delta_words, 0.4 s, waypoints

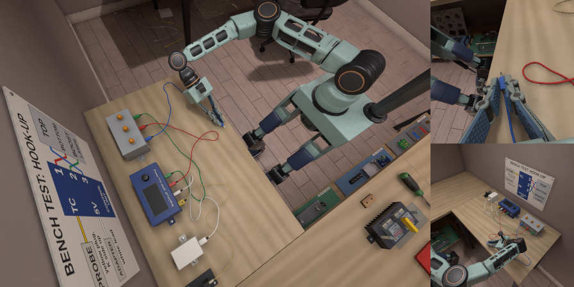R 69 722 397, 60 62 -50, -65 1 -76, 10. Camera 744, 7 93 37, 100 -7 0

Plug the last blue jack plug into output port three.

R up 29 near 1 tipaway 1 cw 1 close 10
